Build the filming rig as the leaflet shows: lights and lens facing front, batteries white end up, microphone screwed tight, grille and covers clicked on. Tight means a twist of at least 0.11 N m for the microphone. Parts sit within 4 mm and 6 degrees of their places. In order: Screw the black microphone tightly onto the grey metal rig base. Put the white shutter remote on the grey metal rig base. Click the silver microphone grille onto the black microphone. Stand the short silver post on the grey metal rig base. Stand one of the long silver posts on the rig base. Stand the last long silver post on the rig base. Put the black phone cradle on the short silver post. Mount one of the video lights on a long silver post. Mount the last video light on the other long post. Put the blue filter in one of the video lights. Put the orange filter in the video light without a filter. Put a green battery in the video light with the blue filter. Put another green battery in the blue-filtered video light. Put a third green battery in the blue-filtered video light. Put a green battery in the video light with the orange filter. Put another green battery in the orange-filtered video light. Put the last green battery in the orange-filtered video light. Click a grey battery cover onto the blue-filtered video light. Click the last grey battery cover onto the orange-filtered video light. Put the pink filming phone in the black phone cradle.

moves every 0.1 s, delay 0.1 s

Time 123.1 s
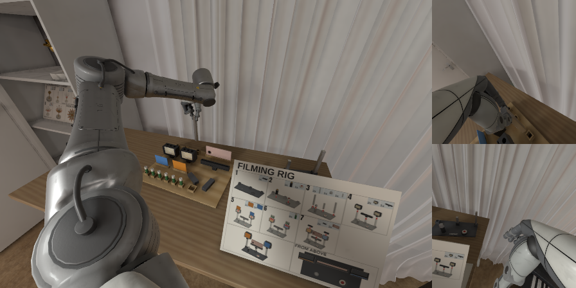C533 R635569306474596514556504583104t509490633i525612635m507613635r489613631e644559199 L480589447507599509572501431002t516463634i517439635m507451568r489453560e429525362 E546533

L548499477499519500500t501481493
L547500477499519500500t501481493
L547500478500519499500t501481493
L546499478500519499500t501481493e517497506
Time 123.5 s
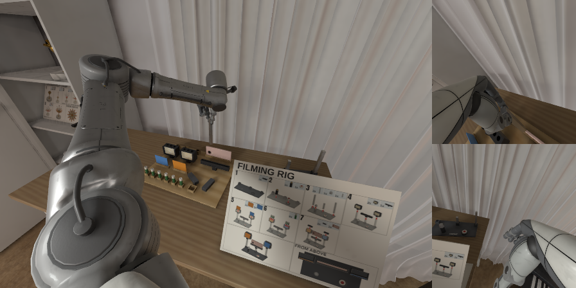C533 R635569306474595514556504583104t509490633i525612635m507613635r489613631e644559199 L500589438509599507551501414002t516463634i517439635m507451568r489453560e432525363 E546533

L546499478499519499500t501481493
L547498478500519500500t501481493
L547499478500518500500t501481493
L549499477500518499500t501481493
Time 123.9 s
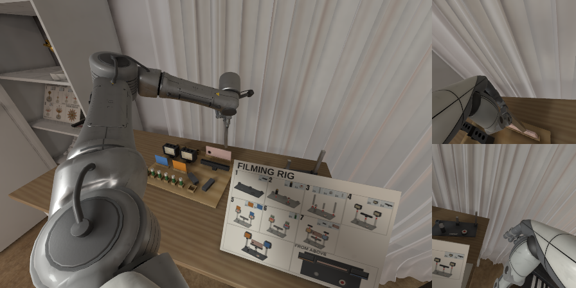C533 R635569306474596514556504583104t509490633i525612635m507613635r489613631e644559199 L520589430510599504526501403002t516463634i517439635m507451568r489453560e439524365 E546533

L549499477500518499500t501481493e527499508
L550499477500517499500t501481493i504519492e530499508
L550500476500516499500t501481493e533500508
L550502477500515500500t500481493e534502508
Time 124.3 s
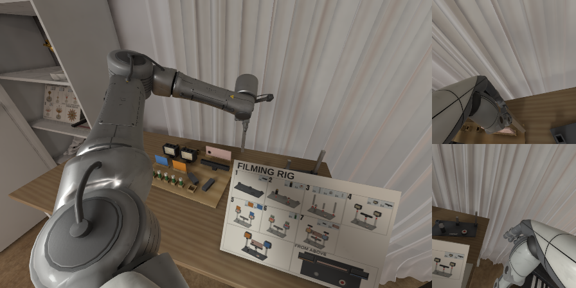C533 R635569306474596514556504583104t509490633i525612635m507613635r489613631e644559199 L540589421511599501502501400001t516463634i520439635m507451567r489453560e449523368 E546533

L545509479500513500500t501481493e535505508
L538520481500510499500t501481493e532511508
L526527486500507499500t501481494e524514507
L513528493t501481494
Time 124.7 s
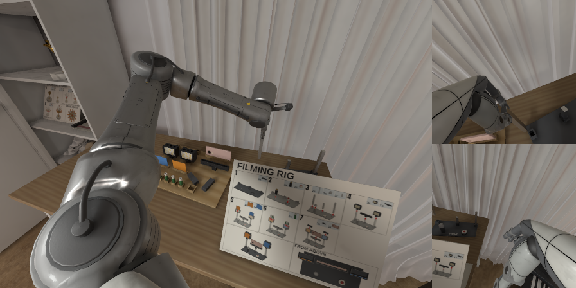C533 R634569306474595514556504583104t509490633i525612635m507613635r489613631e644559199 L556597413511599499486501401001t516463634i521439635m507451567r489453560e460525370 E546533

L503521497t502481493
L499514498t502481493
L499507498t502481493
Lt502481493
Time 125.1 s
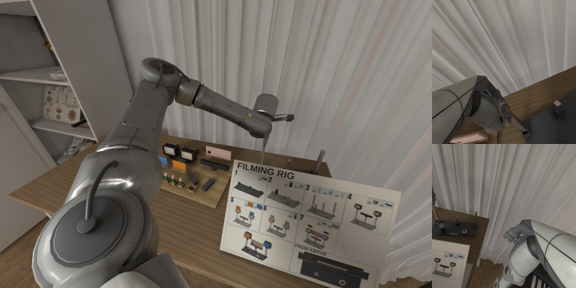C533 R634569306474596514556504583104t509490633i525612635m507613635r489613631e644559199 L558604413511599499486501401001t516462634i521438636m507451567r489453560e462529371 E546533

hold
hold
hold
L500499498500497500500
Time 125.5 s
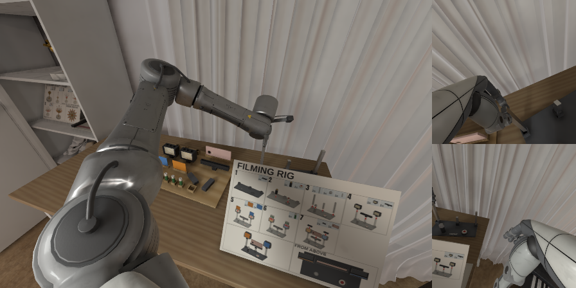C533 R634569306474595514556504583104t509490633i525612635m507613635r489613631e644559199 L557604413511599499486501401001t516462634i521438636m507451567r489453560e461529371 E546533

L499500497500493501500
L499500496500490502500
L499500496501488503500
L500501496501491502500
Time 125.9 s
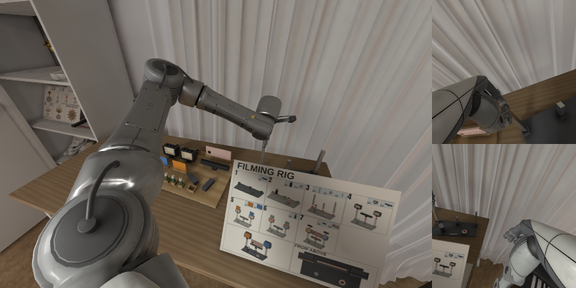C533 R635569306474596514556504583104t509490633i525612635m507613635r489613631e644559199 L557604413510600501499501400001t516462634i521438636m507451567r489453560e465529372 E546533

L500503497500495501500
L499504498
L499505499
L499505498t505481493
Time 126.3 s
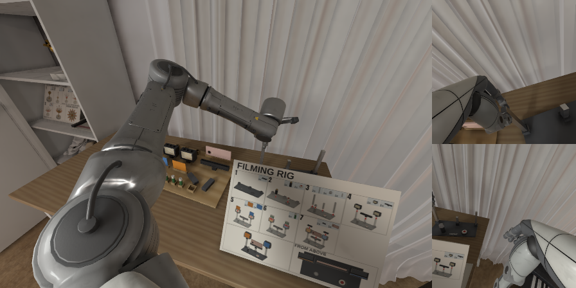C533 R634569306474596514556504583104t509490633i525612635m507613635r489613631e644559199 L557606412509600501503501400001t516462634i521439635m507451567r489453560e467529372 E546533

L500499498t505481493
Lt506481493
Lt506481493
Lt506481493
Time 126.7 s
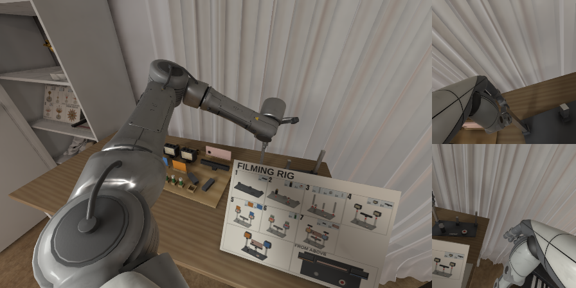C533 R634569306474595514556504583104t509490633i525612635m507613635r489613631e644559199 L557605412509600501503501400001t517462634i521438636m507451567r489453560e467529372 E546533

L499499498t506481493
Lt506481493
Lt507481493
L500497499t507481493
L500495499t507481493
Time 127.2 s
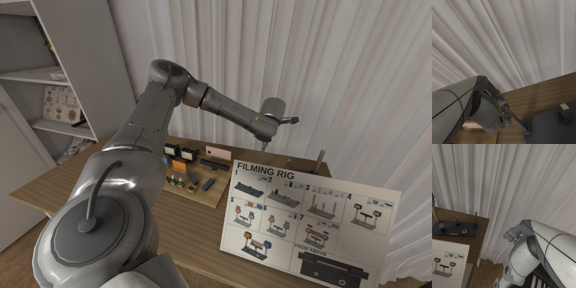C533 R634569306474595514556504583104t509490633i525612635m507613635r489613631e644559199 L557605412509600501503501400001t516462634i521438636m507451567r489453560e467529372 E546533

Lt507481493i500520492
L500497498t508481493
Lt508481493
Lt508481493i503519492
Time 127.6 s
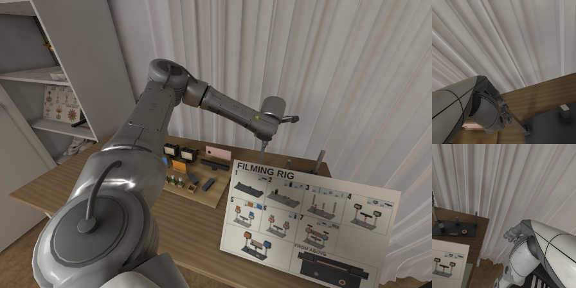C533 R634569306474595514556504583104t509490633i525612635m507613635r489613631e644559199 L557604412509600501503501400001t517462634i517438636m507451567r489453560e467529372 E546533

L500499498501501500500t508482493
L500499498502504499500t508482493
L499500498502507498500t508482493i502520492
L499500498502508498500t508482494
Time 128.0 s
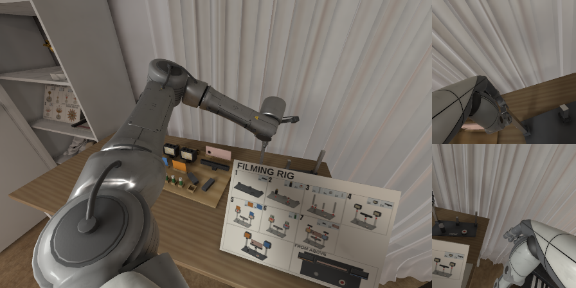C533 R634569306474595514556504583104t509490633i525612635m507613635r489613631e644559199 L557604412509600502499502400001t517462633i518438636m507451567r489453560e465529372 E546533

L499500498502507497500t508481494
L500501498502505498500t508481494i503519493
L499504498t508481493
L500505497t508482493
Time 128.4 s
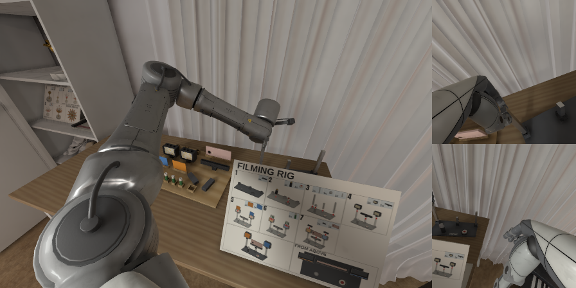C533 R634569306474595514556504583104t509490633i525612635m507613635r489613631e644559199 L557605412512599504491505401001t517462634i517437636m507451567r489453560e462531372 E546533

L500505498t508482494i504520492
L500499499t507483494
L499498499t507483494
Lt507482494i502521492
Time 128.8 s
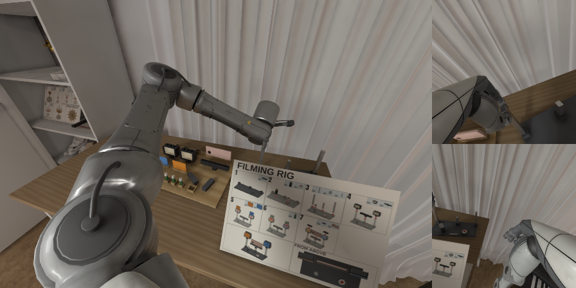C533 R635569306474595514556504583104t509490633i525612635m507613635r489613631e644559200 L557605413512599504491505401001t517462634i519437636m507451567r489453560e462531372 E546533

Lt508482494i502521491
Lt508482494
Lt508482493
L500498498t508482493i500521491
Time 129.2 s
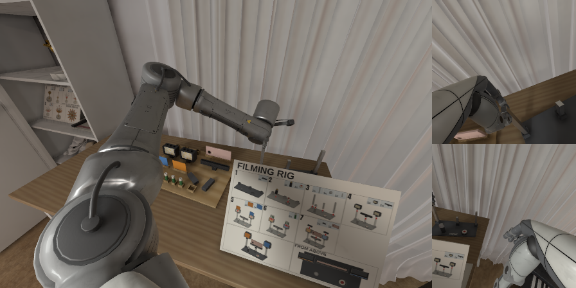C533 R634569306474595514556504583104t509490633i525612635m507613635r489613631e644559199 L557605412512599504491505401001t517462634i522438636m507451567r489453560e462531372 E546533

L500496498t508482493
L500495498t509482494
Lt509482494
Lt509482494
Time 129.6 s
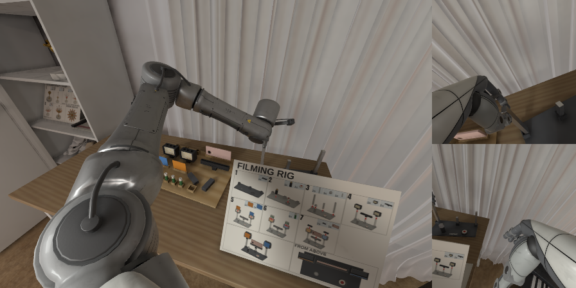C533 R634569306474595514556504583104t509490633i525612635m507613635r489613631e644559199 L557604412512599504491505401001t517462634i523439636m507451567r489453560e461530372 E546533

Lt510481493
Lt510481493
Lt510481493
L500499498500499500500t510482493
L499499498500493501500t510482493
L499499498501486502500t510482494
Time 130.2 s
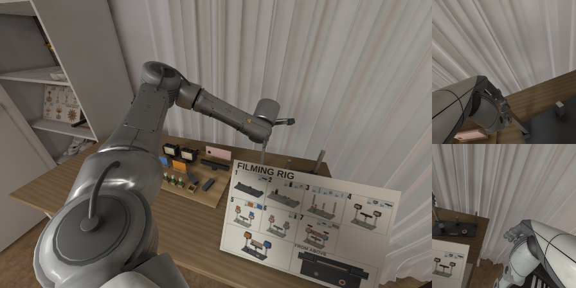C533 R634569306474596514556504583104t509490633i525612635m507613635r489613631e644559199 L557604412512599504492505400001t517462633i523438636m507451567r489453560e463530372 E546533

L500499498501483503500t510482494
L500500498501483504500t510482494
L500501498500489503500t510482493
L500503498t510481493
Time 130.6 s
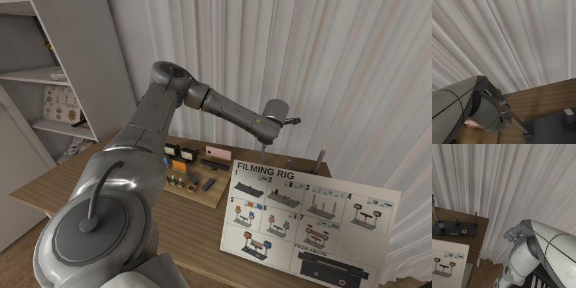C533 R634569306474596514556504583104t509490633i525612635m507613635r489613631e644559199 L557605412507599507515506401001t517462634i523439636m507451567r489453560e470530372 E546533

L499504498t510482494
L499505498t510482494
L500506498t510482494
L500499499t510482494
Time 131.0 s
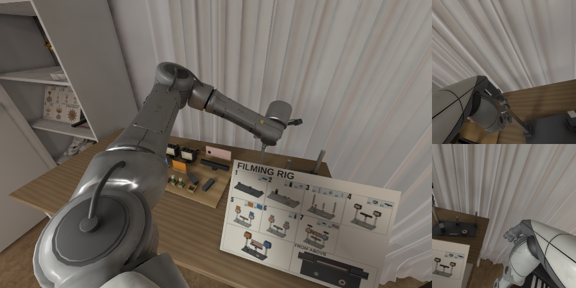C533 R634569306474596514556504583104t509490633i525612635m507613635r489613631e644559200 L557606412507600507516506401001t517462633i523438636m507451567r489453560e471531373 E546533

Lt510482494
L500499499t510482493i498521490
Lt510482493
Lt510481493i501520491
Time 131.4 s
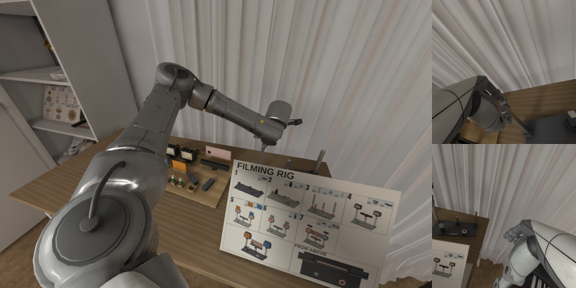C533 R634569306474595513556504583104t509490633i525612635m507613635r489613631e644559199 L557606412506600507516505401002t516463634i517439635m507451567r489453560e470531372 E546533

Lt510479493i503516494
L500499498500501500500t510479493
L501501498500503501500t510479493i502518493
L501503498500504501500t510481493
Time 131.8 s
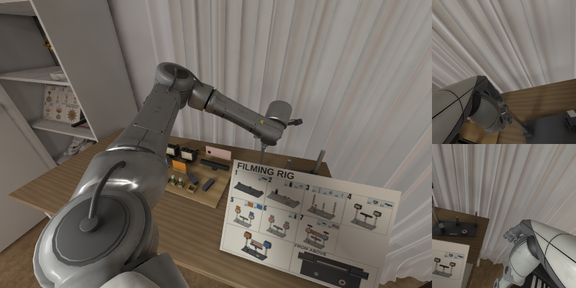C533 R634569306474595514556504583104t509490633i525612635m507613635r489613631e644559199 L557606412507600506515505401002t516463634i518438636m507451567r489453560e470531372 E546533

L501505499t510481493
L500507499t510481493i503518493
L500508499t510481493
L500507498t510481493
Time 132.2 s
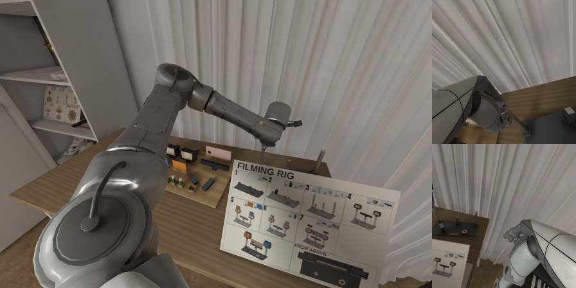C533 R634569306474595514556504583104t509490633i525612635m507613635r489613631e644559200 L557607412506600506511506401002t516463634i517438635m507451567r489453560e471532373 E546533

L499506498t510481494
L499507498t510481494
L499507498t510481494
L500506498t510481493
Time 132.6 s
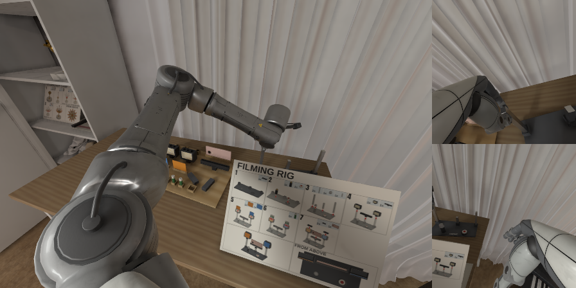C533 R634569306474595514556504583104t509490633i525612635m507613635r489613631e644559200 L557610412506600506511506401002t516463634i517438635m507451567r489453560e471533373 E546533

L500504498t510481493
Lt510481493
Lt510481493
Lt510481493
L499502499500500500500t510481494
L499502498500502499500t510481494
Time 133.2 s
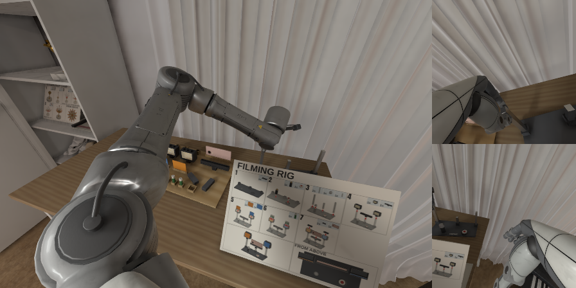C533 R635569306474595514556504583104t509490633i525612635m507613635r489613631e644559200 L557610412506600506511506401002t516463634i517438635m507451567r489453560e471534373 E546533

L499502498499503499500t510481493
Lt510481493
Lt509481493
Lt509481493
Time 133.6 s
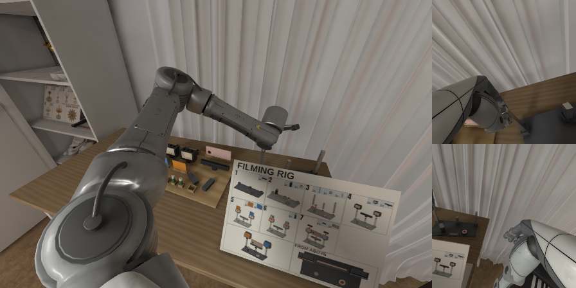C533 R634569306474595514556504583104t509490633i525612635m507613635r489613631e644559199 L557611412507600505508505400001t516463634i517438636m507451567r489453560e469534373 E546533

Lt509481493
L499501498500500500500t509481493
L499502498500502500500t509481493
L500503499499503500500t509481493
Lt509481493
L500501498t509481493
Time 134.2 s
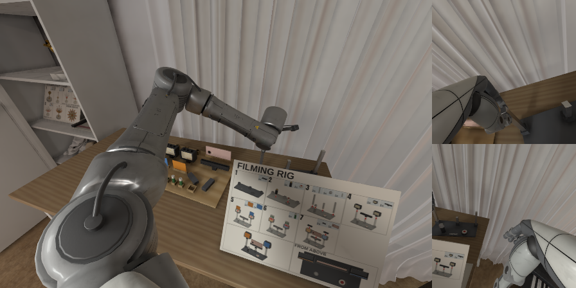C533 R634569306474595514556504583104t509490633i525612635m507613635r489613631e644559199 L557611412508600504505504400001t516462634i517438636m507451567r489453560e469534373 E546533

Lt509481493
Lt509481493
Lt506489497i502512496
L499499498t501498500i500502500
Lt500501500i500499500
L500497499
L500494499t500500499i500500499
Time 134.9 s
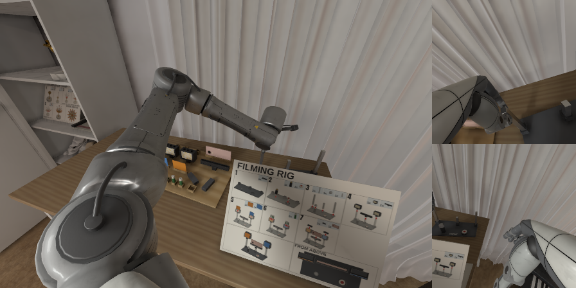C533 R634569306474595514556504583104t509490633i525612635m507613635r489613631e644559199 L557611412508600504505504400004t516464634i517436636m507451567r489453560e468534373 E546533

L500490498t500501500i500499500
L500486498t499503500i499496500
L500481498t499505500i499493499m500500502r500502504e502492498
L500479498t499504500i499495499m500502508r500501505
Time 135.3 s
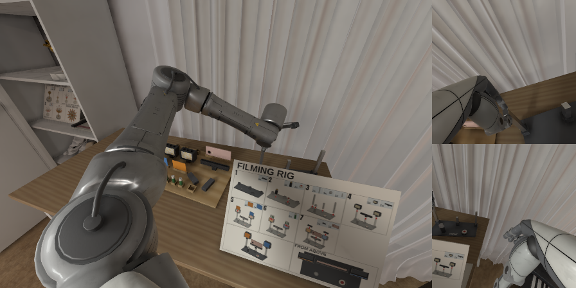C533 R634569306474595514556504583104t509490633i525612635m507613635r489613631e644559199 L557607412508600504505504400008t516467634i517434636m507451567r489453560e467531372 E546533

L500482498t500501500i500498500m500501505r500501506
L500488498500500500500m499501507r500501506
Lm499500506r500501505
Lr500502504
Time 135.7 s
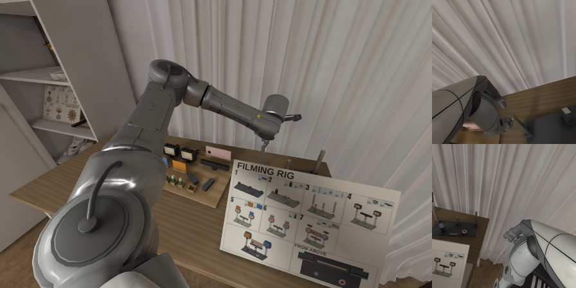C533 R634569306474595514556504583104t509490633i525612635m507613635r489613631e644559199 L557601412508600504505504400011t515469634i516430635m507453574r489455567e467529372 E546533

Lr500501502
Lm500500502
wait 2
L499500499
hold
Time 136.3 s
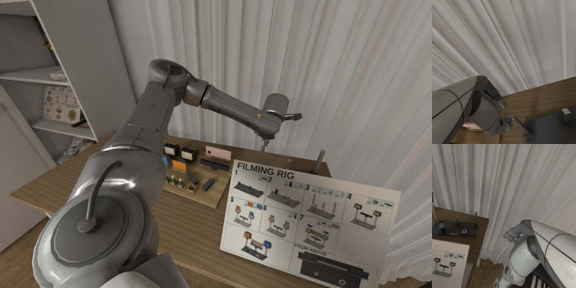C533 R634569306474595514556504583104t509490633i525612635m507613635r489613631e644559199 L557601412508600504505504400011t515469634i517430635m507453580r489457571e467529372 E546533

hold
L500499498
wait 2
Lt499503501i500496501m500500502
Lt498514503i501485503m499499517
Lt495528502i504471502m498480541
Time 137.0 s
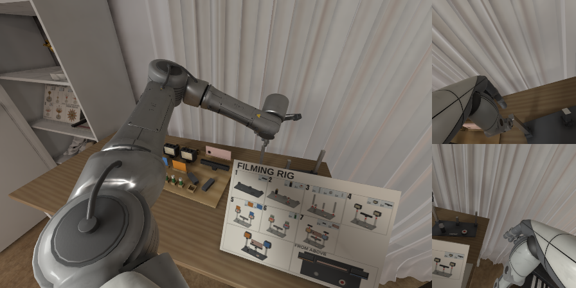C533 R634569306474595514556504583104t509490633i525612635m507613635r489613631e644559199 L557601412508600504505504400019t514474635i517423637m506454586r489457571e467529372 E546533

Lt495531499i508466498m498453549
Lt496526496i507476496m500444533
Li505488497m502462512
Lm502477500
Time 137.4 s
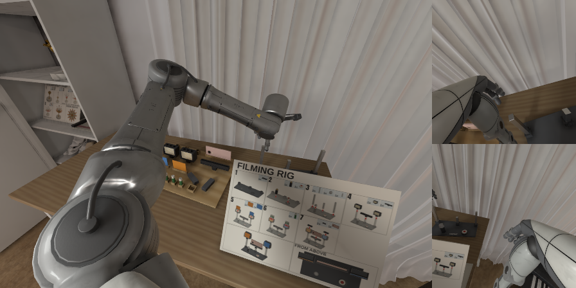C533 R634569306474595514556504583104t509490633i525612635m507613635r489613631e644559199 L557601412508600504505504400098t509508634i525389635m506398636r489457571e467529372 E546533

hold
hold
L493501499500501500500t500497501i500503501m500501500
L484503499500503500500t501493501i500507501m500506500
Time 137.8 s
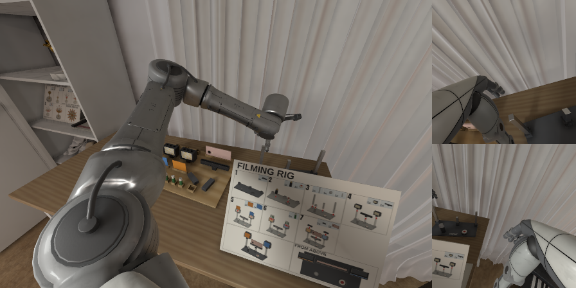C533 R634569306474595514556504583104t509490633i525612635m507613635r489613631e644559199 L556601412508600504504504400104t509509633i526388635m506388635r489457571e466529372 E546533

L472507500500505501500t501491500i500510500m500509500
L463509501500507501500t502490500i500510500m500510500
L456512501500509502500t502491500i500510500m500510500
L451513502499512502500t502490500i500510500m500510500e456503492
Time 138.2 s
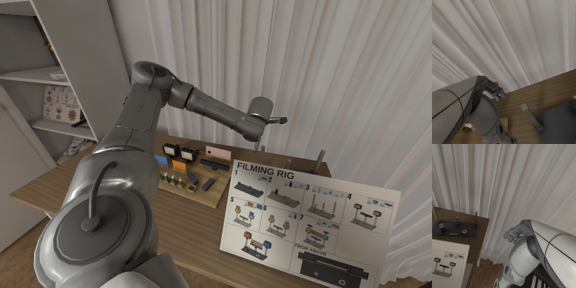C533 R634569306474595514556504583104t509490633i525612635m507613635r489613631e644559199 L542605413506600504495504400079t511497634i526402636m506400635r489457571e451530371 E546533

L449514502499513503500t502490500i500510500m500510500e455502489
L449513502499513503500t502490500i500510500m500511500e456502487
L449513501499513502500t502490500i500510500m500511500
L450514501499513502500t502490500i500511500m500511500
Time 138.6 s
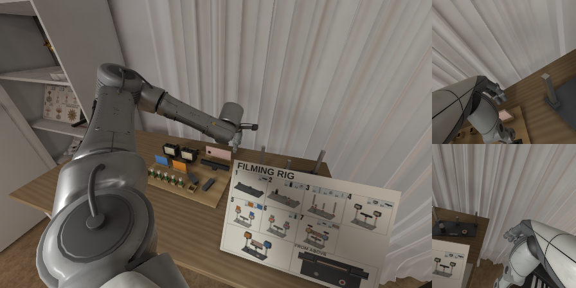C533 R635569306474595514556504583104t509490633i525612635m507613635r489613631e644559199 L521611415503600502476502403053t513484634i526416636m506414635r489457571e431531364 E546533

L451519502499512502500t501491500i500511500m500510500
L456524502499510502500t501491500i500505500m500505500
L468530501499507501500t500498500i500504500m500505500
L480532499t500497500m500504500
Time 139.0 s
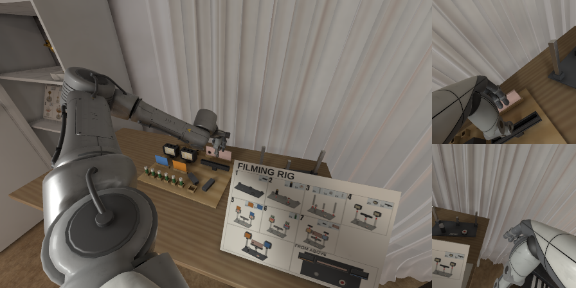C533 R635569306474595514556504583104t509490633i525612635m507613635r489613631e645559199 L504621416501600500462500408033t515474634i526425636m506424635r489457571e418533358 E546533

L491528499500501500500i500503500m500501500
L497519499t501491498i499505499m500503499r500500498
L500509498t500499500i500499500m500501500r500500501
Li500498500r500500501
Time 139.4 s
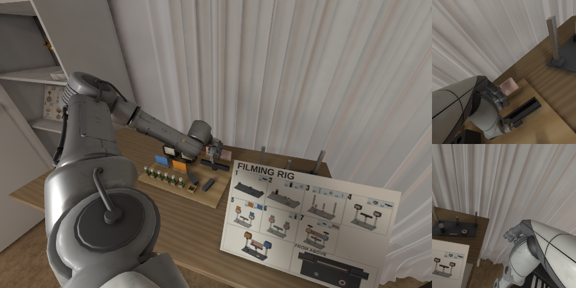C533 R635569306474595514556504583104t509490633i525612635m507613635r489613631e644559199 L501630416500600500461500408024t515469633i525429635m506427635r489457570e419535359 E546533

hold
hold
L499507499
L498515499
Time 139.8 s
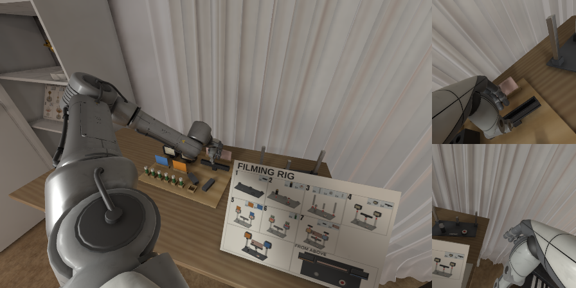C533 R635569306474595514556504583104t509490633i525612635m507613635r489613631e644559199 L501631416501600500461500408029t515472634i526427635m506427635r489456571e419536360 E546533

L498517499500501501500
L499513499
L499507498
hold
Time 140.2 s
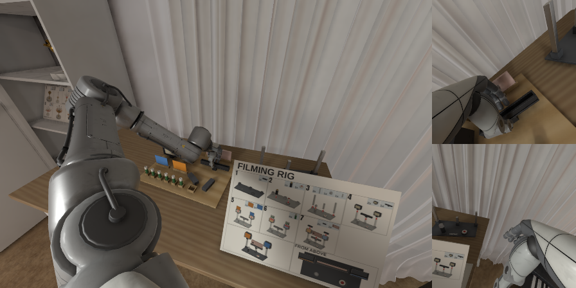C533 R635569306474595514556504583104t509490633i525612635m507613635r489613631e644559199 L501637416500600500460500408029t515472634i526427635m506427635r489456571e421538361 E546533

hold
hold
L500499499t501497500i500503500m500503500
Lt501495500i500505500m500505500
Li500505500
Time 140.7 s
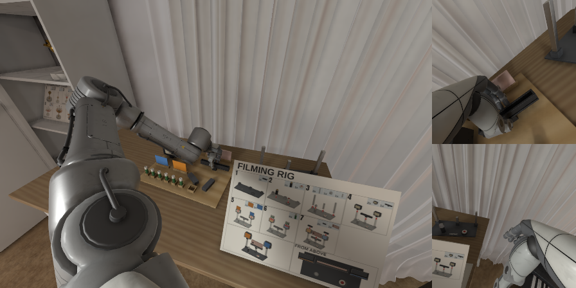C533 R635569306474595514556504583104t509490633i525612635m507613635r489613631e644559199 L500637416500600500460500408023t515469634i526430635m506430635r489456571e421538361 E546533

Lt501496500i500505500m500505500
Lt501497500i500505500m500505500
Lt501497500i500505500m500505500
Lt500501500m500502500
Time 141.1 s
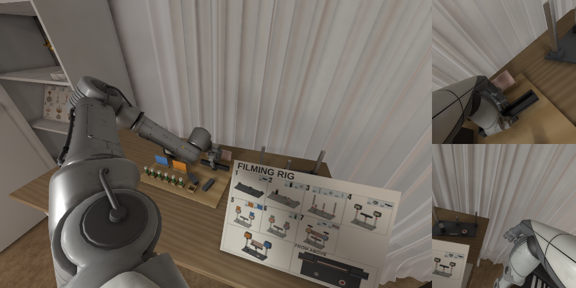C533 R635569306474595514556504583104t509490633i525612635m507613635r489613631e644559199 L501637416500600500460500408015t516466634i526435636m506435636r489456571e421538361 E546533

Lt500493498i499504498m500503498r500500499
Lt501484495i498507497m500506496r500500497
Lt502478492i498509496m500509495r500500497
Lt502480493r500500497
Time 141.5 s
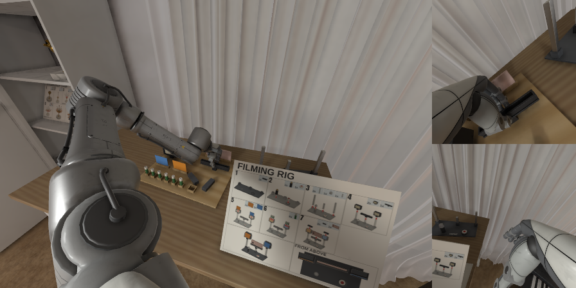C533 R635569306474595514556504583104t509490633i525612635m507613635r489613631e644559199 L501637416500600500460500408012t516464634i525436635m507435635r489456569e421538361 E546533

Lt502481494i499510497m499510496r500500497
Lt501482494r500500497
Lt501481494r500500497
Lt501481493r500499497
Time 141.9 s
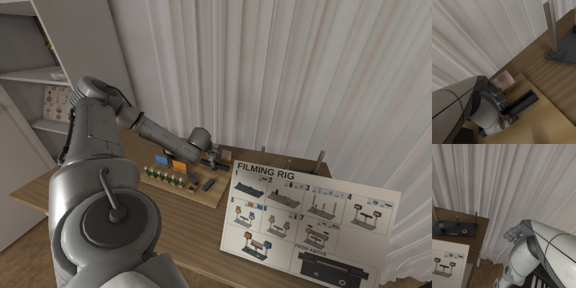C533 R635569306474595514556504583104t509490633i525612635m507613635r489613631e644559199 L501637416500600500460500408012t516464634i526436635m506435635r489456565e421538361 E546533

Lt501481493r500499497
Lt501481493r500499497
Lt501481493
Lt501482494r500499498
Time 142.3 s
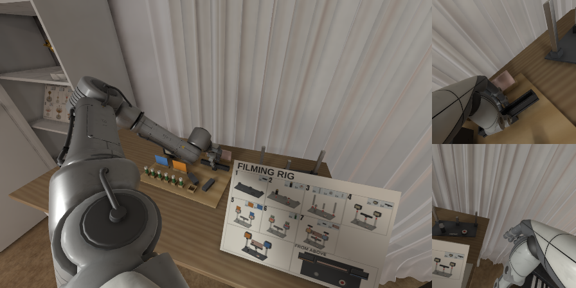C533 R635569306474595514556504583104t509490633i525612635m507613635r489613631e644559199 L501637416500600500460500408012t516464634i526436636m506435635r489455561e421538361 E546533

Lt501482494i498511496r500498499
L500497498t501482494
L500493498t501481493
L500488499t501481493
L500483499t501481493i498510496
